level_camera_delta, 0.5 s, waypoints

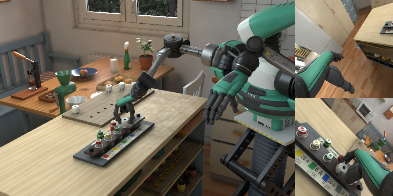R -113 676 1395, 1 100 0, -95 1 32, 32, tips 15 22 125, 24 69 125, 6 70 125, -10 40 65, -22 39 59. L 215 449 963, 0 100 0, 86 0 52, 96, tips 15 12 123, 21 -106 124, 4 -106 125, -13 -107 122, -28 -104 102. Base. Camera 747, -1 38 93, 100 2 0

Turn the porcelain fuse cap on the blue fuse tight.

R500500500502624501483t503525493i498488497m500488496r500500495l501501496 L500500500 B500500500
